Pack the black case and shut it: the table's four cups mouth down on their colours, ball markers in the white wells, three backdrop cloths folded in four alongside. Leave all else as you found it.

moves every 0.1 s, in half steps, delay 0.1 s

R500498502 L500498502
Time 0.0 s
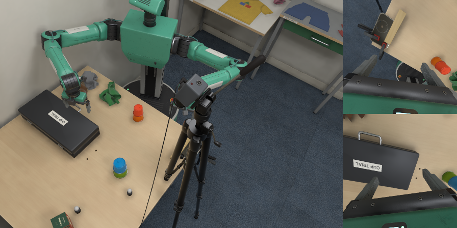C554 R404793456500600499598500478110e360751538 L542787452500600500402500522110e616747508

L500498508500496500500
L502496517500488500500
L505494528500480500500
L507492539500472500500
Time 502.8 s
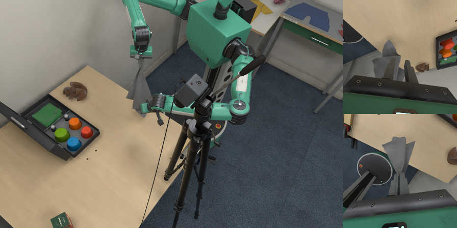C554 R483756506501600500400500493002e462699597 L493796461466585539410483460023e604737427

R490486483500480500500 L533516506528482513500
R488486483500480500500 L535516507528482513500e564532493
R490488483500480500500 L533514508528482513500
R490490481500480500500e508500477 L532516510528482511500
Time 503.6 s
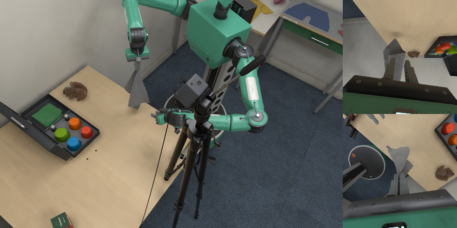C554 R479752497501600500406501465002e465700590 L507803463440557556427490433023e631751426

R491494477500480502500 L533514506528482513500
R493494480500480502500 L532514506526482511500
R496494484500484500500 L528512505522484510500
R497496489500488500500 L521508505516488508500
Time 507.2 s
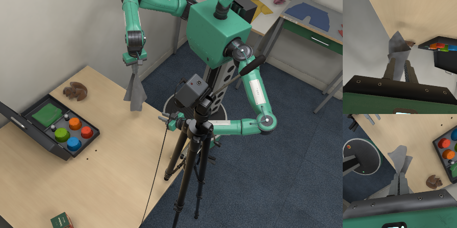C554 R477751492500600500414500450002e466702584 L515807464427537557439500421023e645760430

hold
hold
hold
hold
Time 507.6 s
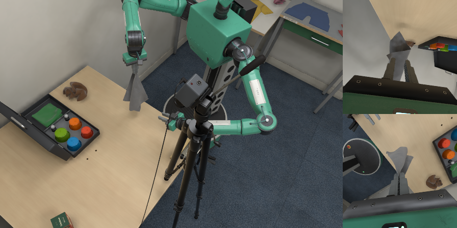C554 R477751492500600500414500450002e466702584 L515807464427537557439500421023e645760430

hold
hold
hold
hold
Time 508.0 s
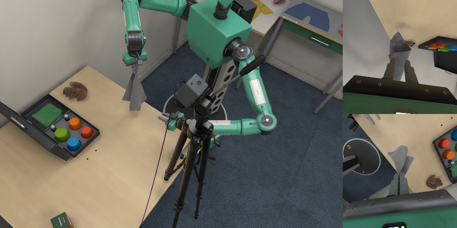C554 R477751492500600500414500450002e466702584 L515807464427537557439500421023e645760430

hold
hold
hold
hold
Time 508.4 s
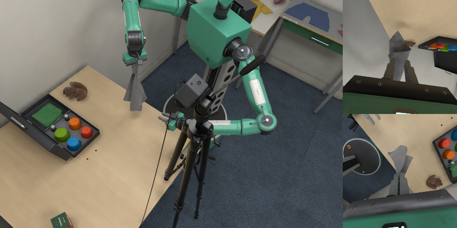C554 R477751492500600500414500450002e466702584 L515807464427537557439500421023e645760430

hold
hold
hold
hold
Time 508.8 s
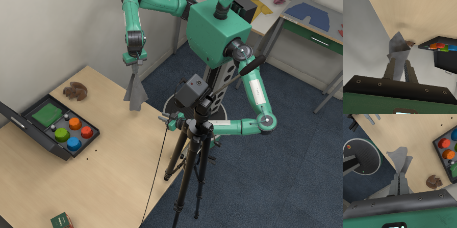C554 R477751492500600500414500450002e466702584 L515807464427537557439500421023e645760430

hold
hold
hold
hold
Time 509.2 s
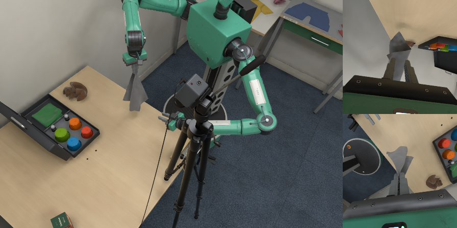C554 R477751492500600500414500450002e466702584 L515807464427537557439500421023e645760430

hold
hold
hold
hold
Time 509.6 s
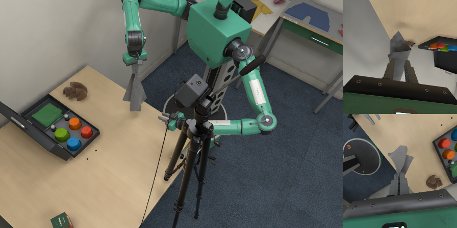C554 R477751492500600500414500450002e466702584 L515807464427537557439500421023e645760430

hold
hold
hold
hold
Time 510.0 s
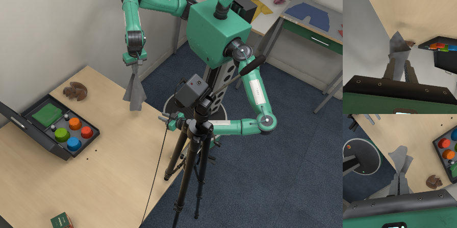C554 R477751492500600500414500450002e466702584 L515807464427537557439500421023e645760430

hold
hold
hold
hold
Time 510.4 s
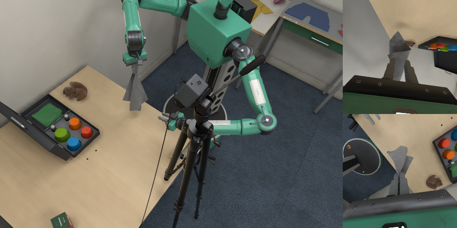C554 R477751492500600500414500450002e466702584 L515807464427537557439500421023e645760430

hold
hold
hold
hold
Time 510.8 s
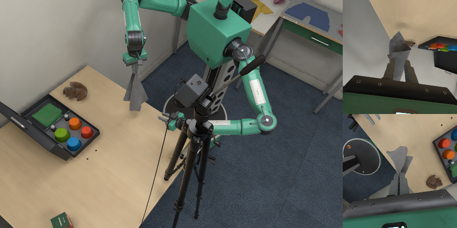C554 R477751492500600500414500450002e466702584 L515807464427537557439500421023e645760430

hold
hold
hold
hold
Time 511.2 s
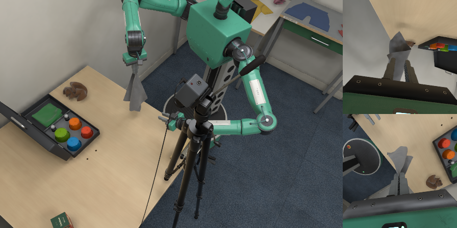C554 R477751492500600500414500450002e466702584 L515807464427537557439500421023e645760430

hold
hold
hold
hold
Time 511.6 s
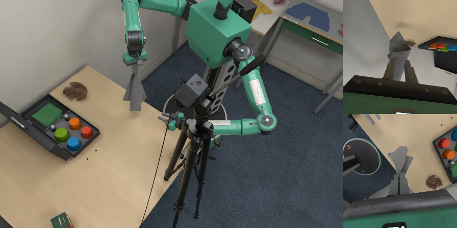C554 R477751492500600500414500450002e466702584 L515807464427537557439500421023e645760430

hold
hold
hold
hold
